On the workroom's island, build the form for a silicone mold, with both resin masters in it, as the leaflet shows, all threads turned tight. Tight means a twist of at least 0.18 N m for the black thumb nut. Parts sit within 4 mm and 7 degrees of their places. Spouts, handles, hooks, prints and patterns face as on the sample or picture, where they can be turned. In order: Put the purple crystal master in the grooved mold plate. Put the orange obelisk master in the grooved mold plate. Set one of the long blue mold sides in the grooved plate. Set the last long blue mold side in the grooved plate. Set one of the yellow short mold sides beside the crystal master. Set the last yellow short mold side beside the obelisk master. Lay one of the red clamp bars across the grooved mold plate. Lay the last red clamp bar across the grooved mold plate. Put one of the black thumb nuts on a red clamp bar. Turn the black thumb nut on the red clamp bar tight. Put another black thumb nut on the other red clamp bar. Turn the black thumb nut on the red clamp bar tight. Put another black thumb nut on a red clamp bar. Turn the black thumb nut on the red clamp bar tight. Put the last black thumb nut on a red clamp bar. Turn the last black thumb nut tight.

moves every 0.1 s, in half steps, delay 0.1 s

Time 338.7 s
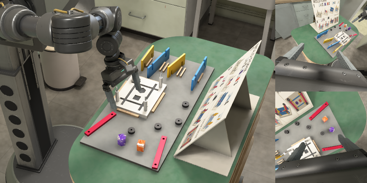C543 R490775530523595479432500427110e457681495 L545745676522559422404500472110e481727761

hold
hold
R497508494
R496516489498500498460e499500496
R494532477498500498460e498514490
R492546467500498500460e492534477
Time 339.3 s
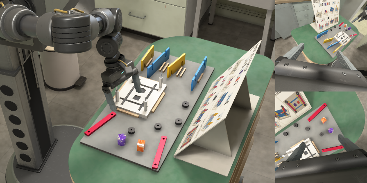C543 R490777528523595478431500428110e457681495 L545745676522559422404500472110e481727761

R488562456500498500460
R486570448500498500461
R489566451
R490556457
R493538473
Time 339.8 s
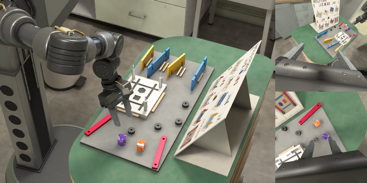C543 R487792517523595478432499427045e453693486 L545745676522559422404500472110e481727761

R495524483
R499512492
hold
hold
hold
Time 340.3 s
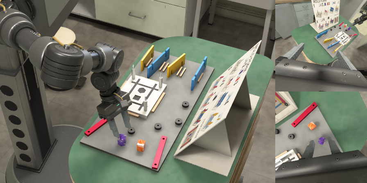C543 R486798513523595478432500427045e450698482 L545745676522559422404500472110e481727761

R498498500
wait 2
R500500500
hold
R500504500
R500512502500498500500
R498526502
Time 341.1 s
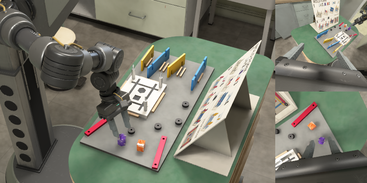C543 R486798513523595478432500427045e450699482 L545745676522559422404500472110e481727761

R498540502500498500500
R500548500
R500548500e501548496
R500538500e499546494
R500524500
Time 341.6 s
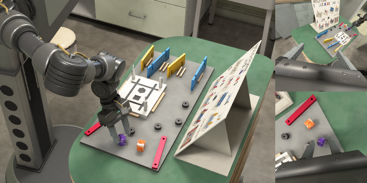C543 R486808514523595478433500426045e452707482 L545745676522559422404500472110e481727761

R500510500
R498504500
hold
hold
hold
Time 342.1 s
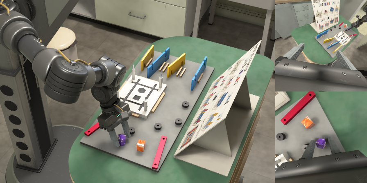C543 R486811514523595478433500426045e451711482 L545745676522559422404500472110e481727761

hold
R500500500500500500460
R500500500500500500460
R500500500500500500460
R500498500500500500465
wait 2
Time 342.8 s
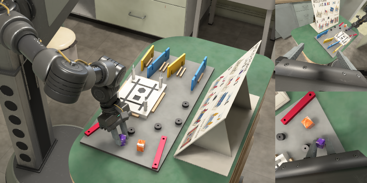C543 R486811514523595478433500426026e451711482 L545745676522559422404500472110e481727761

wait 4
R500488500
R500474502
R501458506500498500500
R503446516500494500500
R510446535500486500500
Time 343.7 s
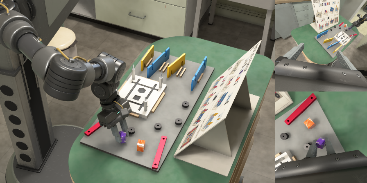C543 R486806514524595478433500426026e451708482 L545745676522559422404500472110e481727761

R516458556500480500500
R523480581500472500500e554482549
R528498598500464500500e567492565
R530510608500460500500
R531512612500458500500
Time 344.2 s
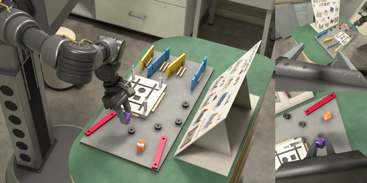C543 R491798530528595483449500414026e461701491 L544745676523559423404500472110e481727761

R531514610500460500500
R531514612500458500500
R531514610502460500500
R531512610502460500500e541516570
R526512599502464500500e534510565
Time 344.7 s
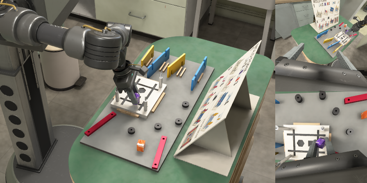C543 R499802558532595494483499401026e476706510 L545745676522559423404500472110e481727761

R522510583500468500500e526512554
R515506560500478500500e517512538
R509504537500486498500e511510524
R505502517502494498500e504504509
hold
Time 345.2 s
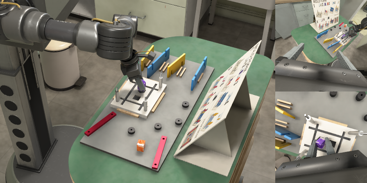C543 R504804577532595501507499400026e482709523 L545745676522559422404500472110e481727761

R500498500
hold
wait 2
R500502498
R500506498
R498510498
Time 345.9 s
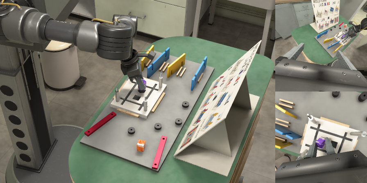C543 R504804578533595502508500400026e482709523 L545745676522559422404500472110e481727761

R498512500
R498514500
R500514500
R500510500
R500508500
